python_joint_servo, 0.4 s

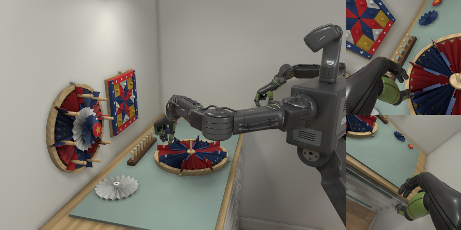R joints 99 73 -91 128 78 -61 30, 420 -222 1006, 1 -1 -100, 87 50 1, 22, tips 15 28 124, 24 66 126, 6 65 125, -10 40 66, -21 39 60. L joints 102 76 -103 100 78 -54 24, 515 404 974, 0 0 -100, -100 7 0, 22, tips 15 -28 125, 24 -65 125, 7 -65 125, -10 -41 66, -21 -40 59. Torso joints 404. Base. Camera -429 1214 1511, 71 -63 -32, -68 -74 -3
right.servo_j([1.721, 1.271, -1.592, 2.237, 1.364, -1.058, 0.518])
right.gripper.move(0.022)
right.move_thumb(0.015, 0.028, 0.124)
right.move_index(0.024, 0.066, 0.126)
right.move_middle(0.006, 0.065, 0.125)
right.move_ring(-0.010, 0.040, 0.066)
right.move_little(-0.021, 0.039, 0.060)
left.servo_j([1.782, 1.329, -1.799, 1.742, 1.363, -0.938, 0.421])
left.gripper.move(0.022)
left.move_thumb(0.015, -0.028, 0.125)
left.move_index(0.024, -0.065, 0.125)
left.move_middle(0.007, -0.065, 0.125)
left.move_ring(-0.010, -0.041, 0.066)
left.move_little(-0.021, -0.040, 0.059)
torso.move(0.404)
base.move(0.000, 0.000, 0.000)

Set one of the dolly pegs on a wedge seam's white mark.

right.servo_j([1.720, 1.273, -1.593, 2.239, 1.363, -1.057, 0.518])
right.gripper.move(0.023)
left.servo_j([1.690, 0.999, -1.793, 1.310, 1.254, -0.934, 0.699])
